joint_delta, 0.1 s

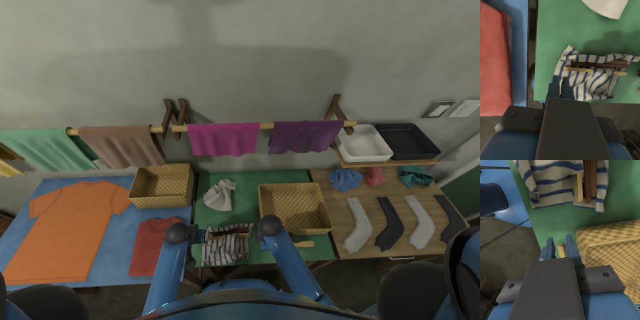R joints -24 -17 115 -1 -96 -67, 313 -115 855, 4 -1 -100, 100 1 4, 24. L joints -8 -22 119 6 -84 7, 340 152 861, 20 -14 -97, -3 -99 14, 8. Torso joints 765. Base. Head -3 52. Camera 105 -4 1684, 62 -3 -78, -5 -100 0

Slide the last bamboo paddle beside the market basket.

R456540467502491542500 L463501480521519533501 B500500500
